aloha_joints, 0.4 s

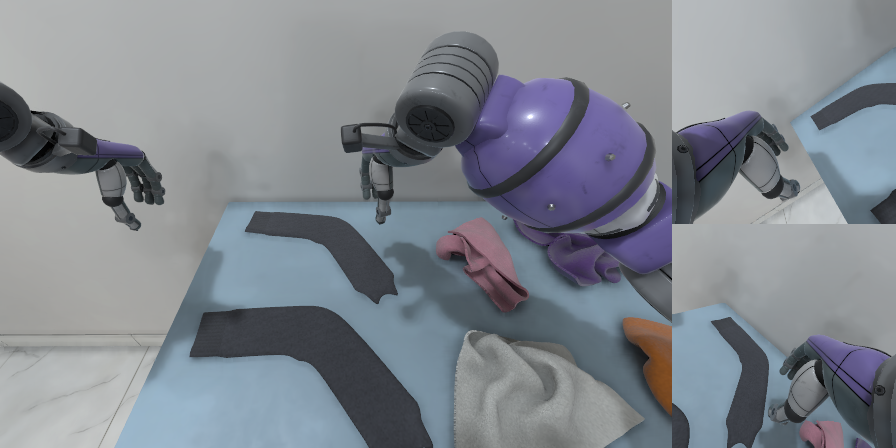R joints 100 32 -57 112 49 -97 55, 542 -63 1007, 0 0 -100, 99 16 0, 47, tips 15 16 124, 21 78 126, 4 79 125, -12 78 122. L joints 76 58 -24 113 57 -92 31, 531 298 1004, -1 0 -100, -100 2 1, 46, tips 15 -16 124, 21 -77 126, 4 -78 125, -12 -79 122. Torso joints 391. Base. Head 0 41. Camera 183 0 1278, 75 0 -66, 0 -100 0
[1.321, 1.004, -0.416, 1.977, 0.993, -1.605, 0.546, 0.48, 0.015, -0.016, 0.124, 0.021, -0.077, 0.126, 0.004, -0.078, 0.125, -0.012, -0.079, 0.122, 1.753, 0.556, -1.003, 1.957, 0.857, -1.691, 0.953, 0.49, 0.015, 0.016, 0.124, 0.021, 0.078, 0.126, 0.004, 0.079, 0.125, -0.012, 0.078, 0.122, 0.391, 0.000, 0.000, 0.000, -0.002, 0.721]

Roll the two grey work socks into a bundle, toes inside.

[1.364, 0.825, -0.545, 1.819, 0.831, -1.527, 0.513, 0.41, 0.015, -0.021, 0.124, 0.021, -0.073, 0.125, 0.004, -0.076, 0.126, -0.012, -0.075, 0.122, 1.651, 0.616, -1.022, 1.983, 0.837, -1.558, 0.851, 0.42, 0.015, 0.021, 0.124, 0.021, 0.074, 0.126, 0.004, 0.076, 0.126, -0.012, 0.075, 0.122, 0.391, 0.000, 0.000, 0.000, -0.002, 0.721]
